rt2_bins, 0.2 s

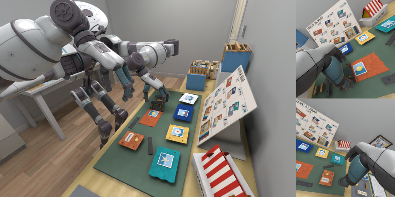R 704 -288 291, 0 0 -100, 100 1 0, 79, tips 21 8 153, 30 108 155, 6 108 155. L 663 -11 76, 1 -1 -100, -95 -30 0, 85, tips 21 -5 153, 29 -111 155, 6 -110 155. Camera 1048 -542 506, -54 65 -53, 80 60 -7

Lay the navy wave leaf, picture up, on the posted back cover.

0 128 128 128 128 128 128 86 128 128 128 128 128 128 128 128 128 128 128 130 128 128 128 73 128 128 128 128 128 128 128 128 128
